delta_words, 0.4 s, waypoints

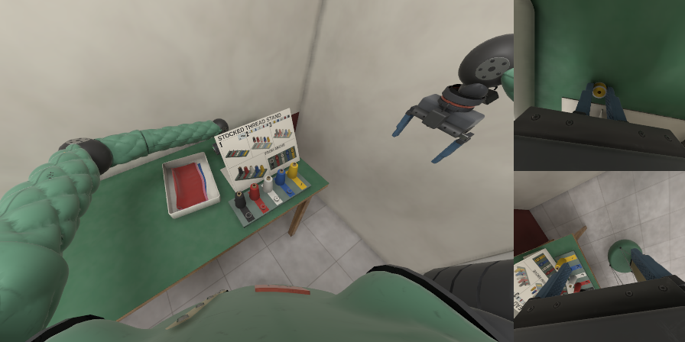R 452 333 372, 0 100 0, 43 0 -90, 110. L -173 730 692, 6 99 -9, 84 0 55, 23. Base. Head -8 50. Camera 746, 0 77 64, 100 0 0

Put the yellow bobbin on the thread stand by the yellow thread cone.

R right 0 L left 1 up 139 away 15 tipaway 0 close 5 B500500500
